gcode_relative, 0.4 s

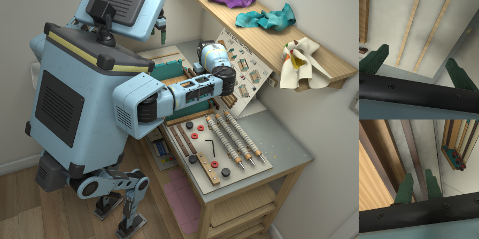R 591 -141 57, 0 0 -100, 90 -44 0, 24. L 624 216 171, 0 0 -100, 29 96 0, 110. Base. Camera -424 -800 992, 55 44 -71, 65 -76 3

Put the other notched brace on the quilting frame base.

T1 G91 G1 X0.2 Y0.0 Z-17.0
